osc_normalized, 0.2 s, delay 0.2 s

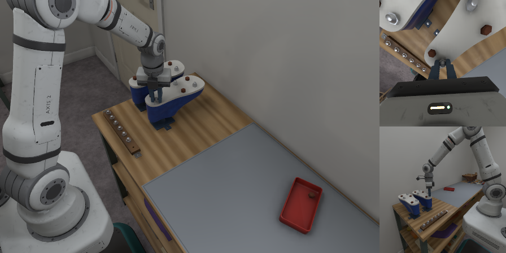R 490 198 154, 0 0 -100, 78 -62 0, 16. Base. Camera 148 -484 810, 40 55 -73, 82 -57 2

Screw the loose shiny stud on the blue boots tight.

[0.001, 0.000, 0.004, -0.001, 0.001, 0.330, 0.44, 0.000, 0.000, 0.000]
